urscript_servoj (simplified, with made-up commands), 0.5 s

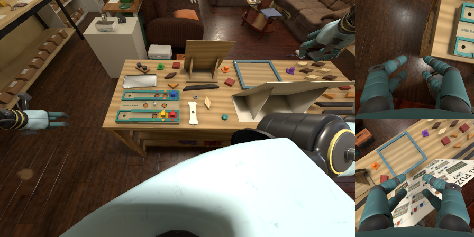R joints 128 121 -90 106 -123 102 -55, 257 -695 330, 24 -47 -85, -90 -44 0, 32, tips 19 -24 131, 19 24 131, -19 24 131, -19 -25 131. L joints 105 68 -116 106 -97 53 -68, 542 301 165, 41 -13 -90, -31 -95 0, 32, tips 19 24 131, 19 -23 131, -19 -24 131, -19 24 131. Torso joints 822. Base. Camera 109 -29 605, 43 -23 -88, -47 -88 0
right: servoj([2.2289, 2.1064, -1.5621, 1.8437, -2.1547, 1.7774, -0.9527])
right: rq_move(181)
right: set_thumb([0.019, -0.024, 0.131])
right: set_index([0.019, 0.024, 0.131])
right: set_middle([-0.019, 0.024, 0.131])
right: set_ring([-0.019, -0.025, 0.131])
left: servoj([1.8353, 1.1885, -2.0227, 1.8415, -1.6923, 0.9300, -1.1952])
left: rq_move(183)
left: set_thumb([0.019, 0.024, 0.131])
left: set_index([0.019, -0.023, 0.131])
left: set_middle([-0.019, -0.024, 0.131])
left: set_ring([-0.019, 0.024, 0.131])
set_torso([0.822])
set_base([0.000, 0.000, 0.0000])

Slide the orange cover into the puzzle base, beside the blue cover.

right: servoj([2.2285, 2.1034, -1.5650, 1.8411, -2.1549, 1.7754, -0.9510])
left: servoj([1.8336, 1.1834, -2.0227, 1.8362, -1.6909, 0.9295, -1.1954])
left: rq_move(182)
left: set_thumb([0.019, 0.025, 0.131])
left: set_middle([-0.019, -0.025, 0.131])
left: set_ring([-0.019, 0.025, 0.131])
set_base([-0.079, -0.135, 0.2924])
